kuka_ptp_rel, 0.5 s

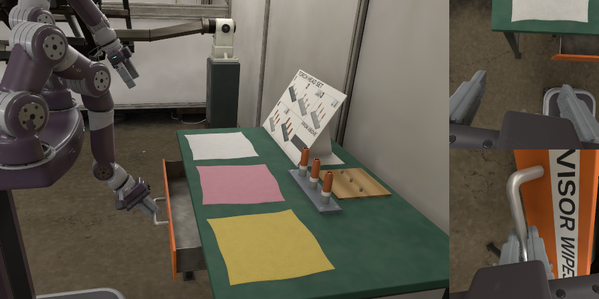R joints -50 32 84 68 -133 43 94, 352 -12 733, 64 0 -76, 76 0 64, 12. L joints 53 -15 20 133 44 31 -97, 295 367 1076, 47 3 -88, -12 -99 -9, 94. Torso joints 718. Base. Camera 346 -1031 1414, 20 89 -41, 98 -20 4

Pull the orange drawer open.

R: GRIP(0.0)
SET_base({forward -12.9, left 0.1, turn_left 0.00})
